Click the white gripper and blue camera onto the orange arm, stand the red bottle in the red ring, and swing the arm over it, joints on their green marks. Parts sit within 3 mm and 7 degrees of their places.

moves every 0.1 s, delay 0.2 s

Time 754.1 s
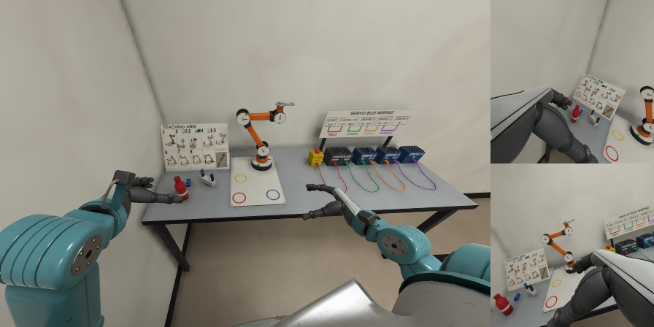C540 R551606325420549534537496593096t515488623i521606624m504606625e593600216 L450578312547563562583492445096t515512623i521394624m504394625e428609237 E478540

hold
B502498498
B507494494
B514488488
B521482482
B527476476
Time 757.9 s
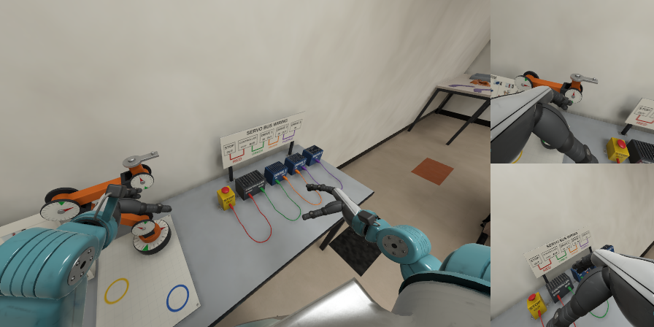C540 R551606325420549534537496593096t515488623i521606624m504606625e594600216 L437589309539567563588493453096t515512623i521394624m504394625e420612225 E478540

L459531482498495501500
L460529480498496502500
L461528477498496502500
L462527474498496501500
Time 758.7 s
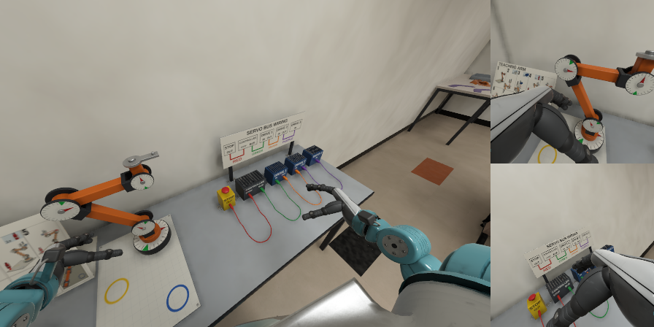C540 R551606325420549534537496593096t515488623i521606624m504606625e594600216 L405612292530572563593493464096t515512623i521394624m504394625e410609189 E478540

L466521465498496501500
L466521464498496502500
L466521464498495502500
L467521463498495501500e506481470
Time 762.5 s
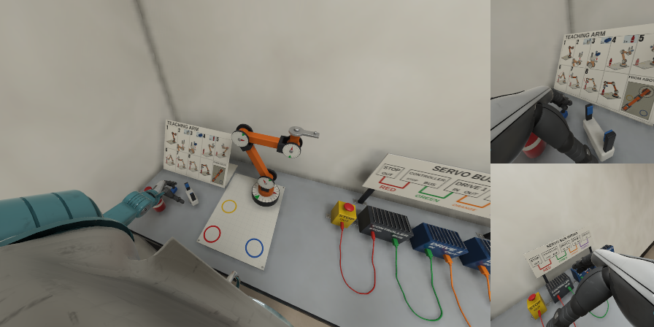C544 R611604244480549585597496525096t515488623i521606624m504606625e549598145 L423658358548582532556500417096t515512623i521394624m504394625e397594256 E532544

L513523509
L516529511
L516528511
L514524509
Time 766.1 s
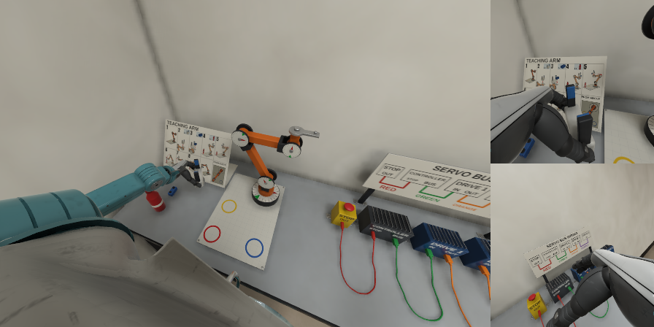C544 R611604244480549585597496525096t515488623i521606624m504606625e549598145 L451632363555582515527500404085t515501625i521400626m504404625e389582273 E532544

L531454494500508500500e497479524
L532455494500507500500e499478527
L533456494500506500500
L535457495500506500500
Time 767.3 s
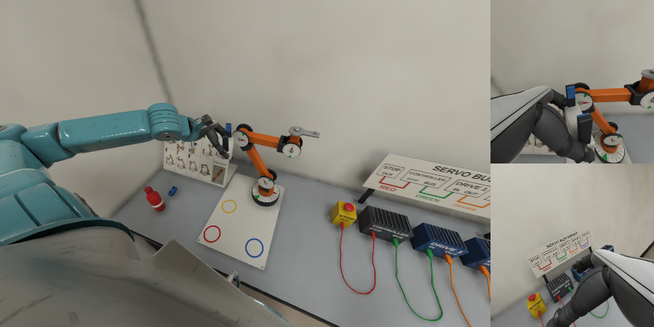C544 R611604244480549585597496525096t515488623i521606624m504606625e549598145 L486587357557582501502500400085t515501625i521400626m504403625e391550304 E532544

L542470504500506499500
L546469506500507500500
L548470508501508500500
L549472509501508499500
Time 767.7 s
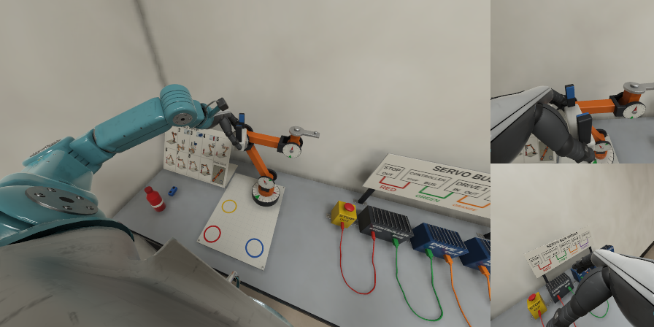C544 R611604244480549585597496525096t515488623i521606624m504606625e549598145 L501576358557582496494499400084t515501625i521401626m504403625e411568317 E532544

L549476511501508499500
L550479513501509500500
L550482513501510500500
L549486513500510499500
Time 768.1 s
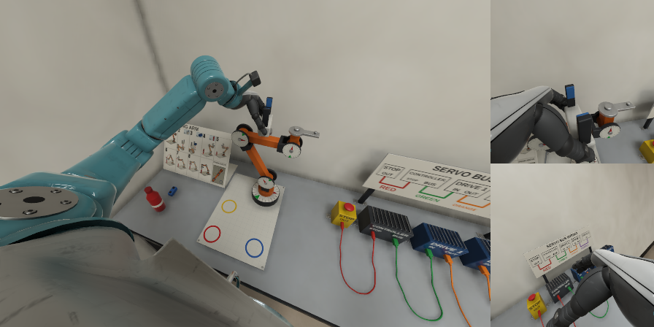C544 R611604244480549585597496525096t515488623i521606624m504606625e549598145 L522565361556582489482500402084t515501625i521401626m504403625e435568328 E532544

L540493511500509499500
L527500507501507499500
L514503504501505499500
hold
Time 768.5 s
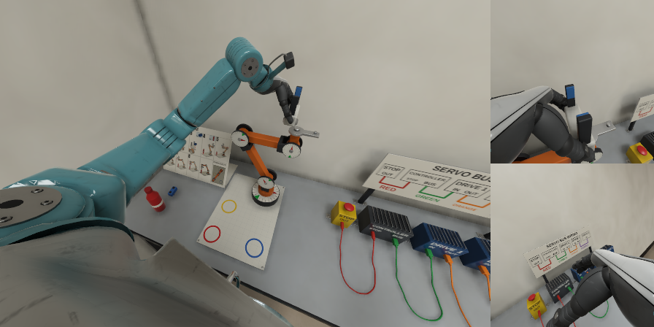C544 R611604244480549585597496525096t515488623i521606624m504606625e548598145 L539561365554582482469499405084t515501625i521401626m504403625e449564331 E532544

hold
L500500500
hold
L501502499500498499500
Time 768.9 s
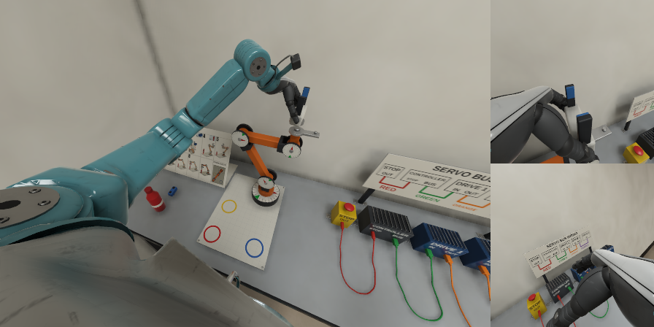C544 R611604244480549585597496525096t515488623i521606624m504606625e549598145 L543562366553582480464500407084t515501625i521401626m504403625e452564331 E532544

L502505499499497498500t503457496i500518503
L502509498499496498500
L503511498500495498500
L503511498
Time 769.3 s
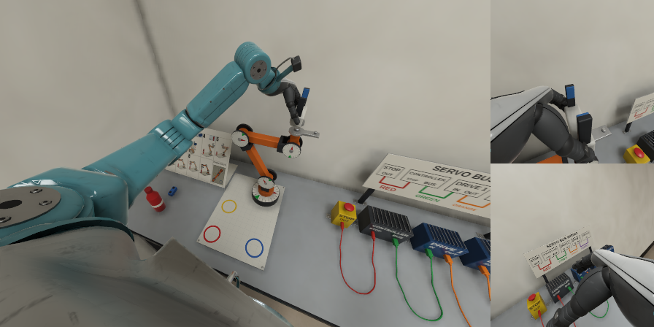C544 R611604244480549585597496525096t515488623i521606624m504606625e549598145 L544563366555581481467500406084t515501625i521400626m504403625e452566330 E532544

L502510498499499499500
L500510500
L500513500500499500500
L501514501
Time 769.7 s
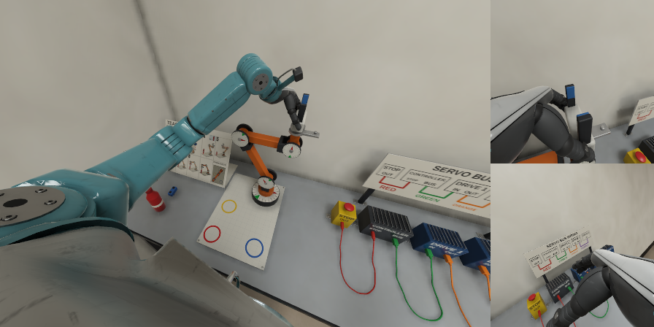C544 R611604244480549585597496525096t515488623i521606624m504606625e549598145 L545567365558580483471500404085t516501625i521400626m504403626e451569329 E532544

L501517501
L502518501
L502517501t500457496i499524503m500515499
L503513501
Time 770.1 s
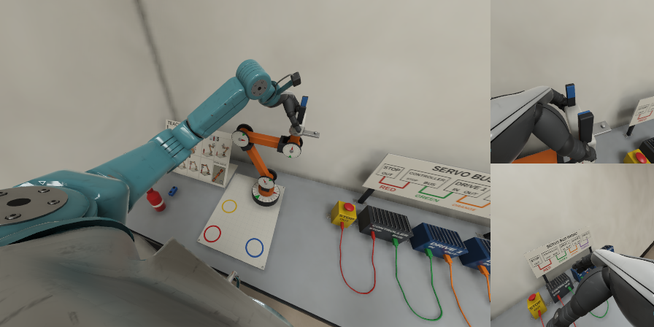C544 R611604245480549585597495525096t515488623i521606624m504606625e549598146 L545569366559579484472502404085t518502625i522400626m504404626e451571329 E532544

L503507501
L503502501
L502497500
L502495500
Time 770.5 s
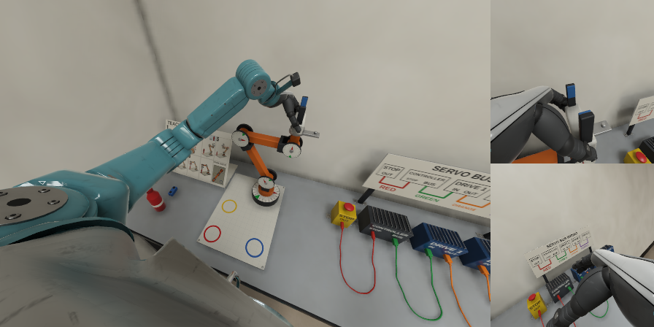C544 R611604245480549585597495525096t515488623i521606624m504606625e549598146 L545569366558580483471501404084t518502625i522401626m505404625e451570329 E532544

hold
hold
L501499501t502469500i500516503m500510500
L501501501t501491501i500505501m500503500
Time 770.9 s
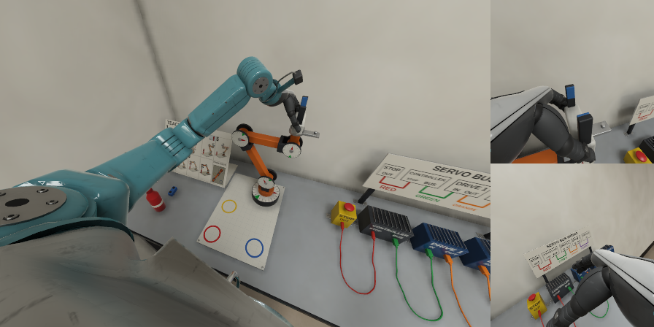C544 R611604244480549585597496525096t515488623i521606624m504606625e549598145 L545569365557580483472500404084t515502625i521402626m504404625e451570329 E532544

L501501501500501500500t500501500i500501500m500499500
L501501500i500501500m500498500
Lt500499501i500499500m500497500
Lt500499501m500497500
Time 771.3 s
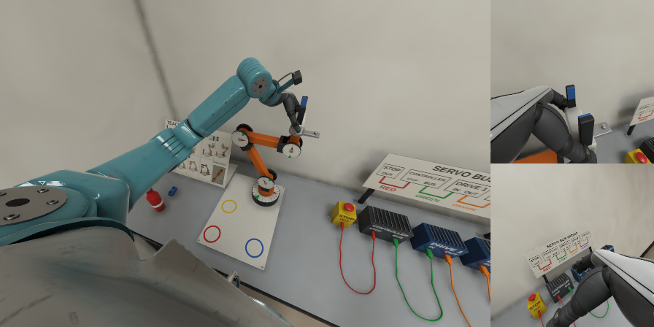C544 R611604244480549585597496525096t515488623i521606624m504606625e549598145 L545569366558580483472500404090t516507624i521400626m504404625e451570329 E532544

Lt500503500i500497499m500492500
L500500500t500505499i500497499m500492500
L496494501t500505499i501496499
L490487503t500503499i501496499
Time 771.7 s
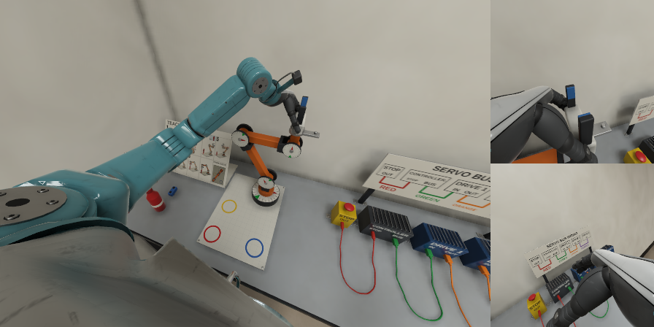C544 R611604244480549585597496525096t515488623i521606624m504606625e549598145 L545569365558580483471500404096t515510624i521397625m504397626e451570329 E532544

L478481506501500502500t500501500
L466481508501500504500t500496501i500502501m500502500e478485504
L456492509502500507500t500491502i500508501m500508500e469487502
L450504509503500509500t500488502i500511501m500512500
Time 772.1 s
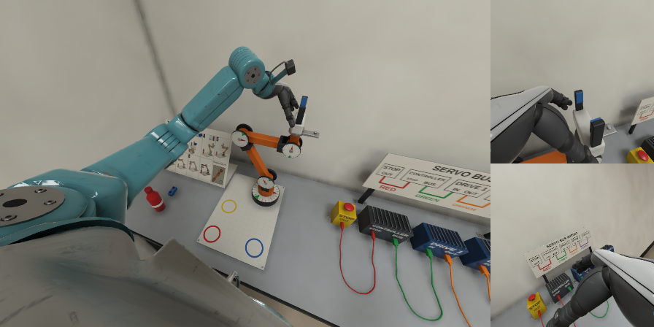C544 R611604244480549585597496525096t515488623i521606624m504606625e549598145 L538563367556581483471500404096t515513623i521394624m504394625e449567330 E532544

L448512509503500511500t500489503i500505502m500503501
L448515508503500512500t500501500i500501500m500501500
L449519507502500512500t500502499i500502499m500503499
L450521507503499512500i500501498m500503499
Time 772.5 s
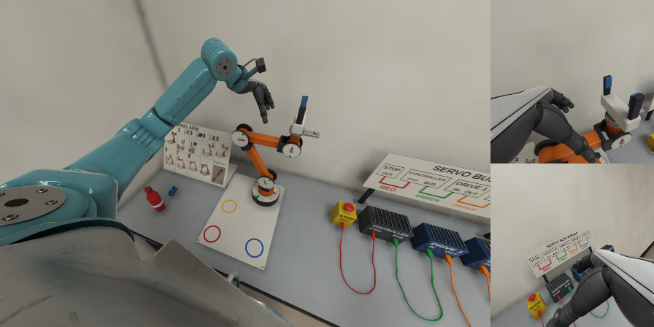C544 R611604244480549585597496525096t515488623i521606624m504606625e549598145 L517565371545588487472501404083t516501626i521402627m504402626e434564329 E532544

L451523506503499512500t499499499i500497498m500503500
L452525505503500513500t499497500i500499499
L454527504503500513500t500484501i500510501m500506500
L455529503503500513500t500498500i500502500m501500500
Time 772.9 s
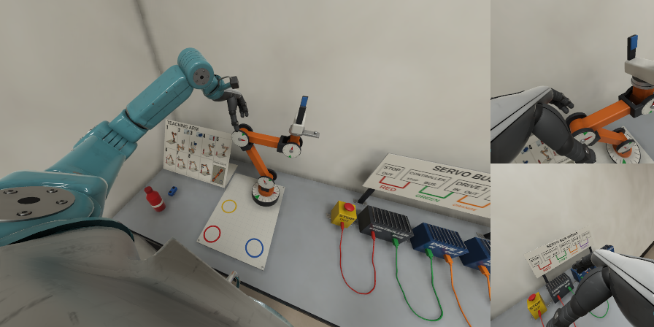C544 R611604244480549585597496525096t515488623i521606624m504606625e549598145 L493576374526596492472500404082t515502624i521403625m504406625e415562322 E532544

L457532501503500513500i500499500m500499500
L458535500503500513500
L460538499503500513500
L462539498504500512500m500499500
